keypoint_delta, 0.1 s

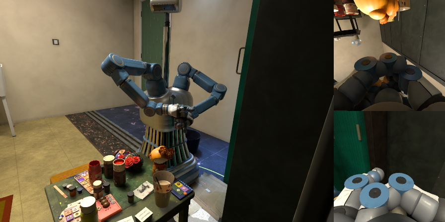R 136 273 918, 98 -4 -17, -17 3 -99, 0, tips 0 -20 119, 15 -12 51, -16 -13 80. L 79 345 886, -45 4 -89, 89 -4 -45, 0, tips 0 4 115, 19 12 93, -19 13 94. Camera 1042, 1 29 96, 100 -4 0

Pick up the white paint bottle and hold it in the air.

R500500500501500507499500493t500500500i499516483m498536448 L500500500t500516504i496484440m504483439
